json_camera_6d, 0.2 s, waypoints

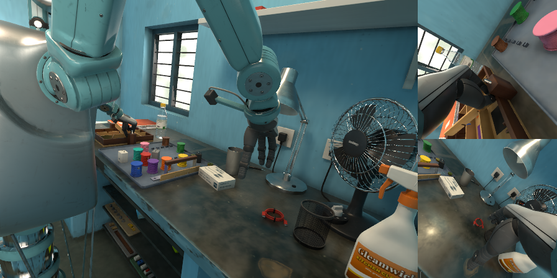R 103 63 485, -13 96 25, 60 -13 79, 96, tips 15 -12 123, 21 106 124, 4 106 125. L -428 -16 1150, -19 86 48, -71 21 -67, 0, tips 15 -40 124, 16 -53 126, 6 -45 63. Base. Camera 376, 13 -96 -25
{"right": {"position": [0.103, 0.063, 0.485], "rotation": [-0.791, -0.257, 0.556, 0.598, -0.128, 0.792], "gripper": 0.096, "thumb": [0.015, -0.012, 0.123], "index": [0.021, 0.106, 0.124], "middle": [0.004, 0.106, 0.125]}, "left": {"position": [-0.428, -0.016, 1.150], "rotation": [0.674, 0.471, -0.569, -0.713, 0.212, -0.668], "gripper": 0.000, "thumb": [0.015, -0.040, 0.124], "index": [0.016, -0.053, 0.126], "middle": [0.006, -0.045, 0.063]}, "base": [0.000, 0.000, 0.000]}

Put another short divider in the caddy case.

{"right": {"position": [0.104, 0.063, 0.484], "rotation": [-0.791, -0.257, 0.556, 0.598, -0.128, 0.792], "gripper": 0.096, "thumb": [0.015, -0.012, 0.123], "index": [0.021, 0.106, 0.124], "middle": [0.004, 0.106, 0.125]}, "left": {"position": [-0.426, -0.023, 1.148], "rotation": [0.672, 0.465, -0.576, -0.715, 0.205, -0.668], "gripper": 0.000, "thumb": [0.018, -0.057, 0.117], "index": [0.019, -0.035, 0.119], "middle": [0.006, -0.045, 0.063]}, "base": [0.000, 0.001, 0.000]}
